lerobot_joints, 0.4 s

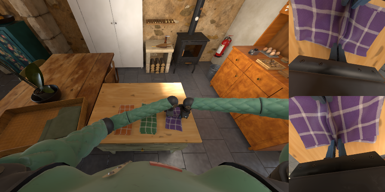R joints 65 62 -106 115 60 -60 -20, 560 -327 808, 1 4 -100, 99 -12 0, 10. L joints 36 6 -71 93 36 -97 -24, 575 -219 807, 0 -3 -100, -99 12 0, 3. Torso joints 854. Base. Head 0 50. Camera 141 -7 1608, 64 0 -77, 0 -100 0
{"right_j1.pos": 64.7, "right_j2.pos": 61.7, "right_j3.pos": -106.1, "right_j4.pos": 115.4, "right_j5.pos": 59.8, "right_j6.pos": -60.2, "right_j7.pos": -20.1, "right_grip.pos": 9, "left_j1.pos": 35.8, "left_j2.pos": 5.7, "left_j3.pos": -70.6, "left_j4.pos": 92.8, "left_j5.pos": 36.2, "left_j6.pos": -96.9, "left_j7.pos": -24.3, "left_grip.pos": 3, "t1.pos": 853.8, "forward.pos": 0.0, "left.pos": 0.0, "turn_left.pos": 0.0, "pan.pos": -0.1, "tilt.pos": 49.9}

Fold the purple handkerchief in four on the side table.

{"right_j1.pos": 67.0, "right_j2.pos": 63.7, "right_j3.pos": -104.5, "right_j4.pos": 118.6, "right_j5.pos": 62.3, "right_j6.pos": -63.3, "right_j7.pos": -21.3, "right_grip.pos": 5, "left_j1.pos": 37.2, "left_j2.pos": 5.6, "left_j3.pos": -69.2, "left_j4.pos": 95.9, "left_j5.pos": 37.6, "left_j6.pos": -100.7, "left_j7.pos": -22.8, "left_grip.pos": 5, "t1.pos": 854.1, "forward.pos": 0.0, "left.pos": 0.0, "turn_left.pos": 0.0, "pan.pos": -0.1, "tilt.pos": 49.9}
